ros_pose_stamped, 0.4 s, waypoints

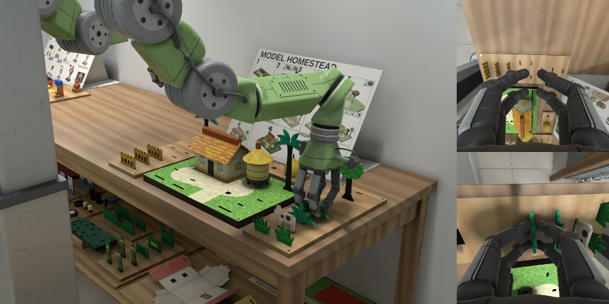R 424 -256 22, -12 0 -99, -99 0 12, 3, tips 18 -10 147, 18 9 148, -18 10 147, -18 -9 147. L 471 301 187, 0 0 -100, 100 1 0, 12, tips 18 14 147, 18 -14 147, -18 -14 147, -18 14 147. Base. Camera -409 -874 535, 64 68 -35, 73 -69 0
right_pose: {position: {x: 0.4238, y: -0.2557, z: 0.0221}, orientation: {x: 0.707, y: -0.704, z: -0.043, w: 0.043}}
right_gripper: {position: 0.0029}
right_thumb: {thumb_x: 0.0185, thumb_y: -0.0097, thumb_z: 0.1469}
right_index: {index_x: 0.0184, index_y: 0.0091, index_z: 0.1476}
right_middle: {middle_x: -0.0184, middle_y: 0.0099, middle_z: 0.1470}
right_ring: {ring_x: -0.0184, ring_y: -0.0088, ring_z: 0.1475}
left_pose: {position: {x: 0.4714, y: 0.3011, z: 0.1866}, orientation: {x: 0.705, y: 0.709, z: -0.002, w: 0.000}}
left_gripper: {position: 0.0118}
left_thumb: {thumb_x: 0.0185, thumb_y: 0.0139, thumb_z: 0.1465}
left_index: {index_x: 0.0184, index_y: -0.0138, index_z: 0.1465}
left_middle: {middle_x: -0.0184, middle_y: -0.0142, middle_z: 0.1465}
left_ring: {ring_x: -0.0184, ring_y: 0.0140, ring_z: 0.1468}
base: {forward: 0.0000, left: 0.0000, turn_left: 0.000}

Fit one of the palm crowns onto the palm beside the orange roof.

right_pose: {position: {x: 0.4129, y: -0.2337, z: 0.0681}, orientation: {x: 0.680, y: -0.731, z: -0.036, w: 0.041}}
right_gripper: {position: 0.0000}
right_thumb: {thumb_x: 0.0185, thumb_y: 0.0162, thumb_z: 0.1312}
right_index: {index_x: 0.0184, index_y: -0.0277, index_z: 0.1224}
right_middle: {middle_x: -0.0184, middle_y: -0.0247, middle_z: 0.1239}
right_ring: {ring_x: -0.0184, ring_y: 0.0282, ring_z: 0.1224}
left_pose: {position: {x: 0.4716, y: 0.3010, z: 0.1865}, orientation: {x: 0.705, y: 0.709, z: -0.002, w: 0.001}}
left_gripper: {position: 0.0121}
left_thumb: {thumb_x: 0.0185, thumb_y: 0.0135, thumb_z: 0.1461}
left_index: {index_x: 0.0184, index_y: -0.0142, index_z: 0.1467}
left_middle: {middle_x: -0.0184, middle_y: -0.0143, middle_z: 0.1465}
base: {forward: -0.0001, left: -0.0001, turn_left: 0.000}
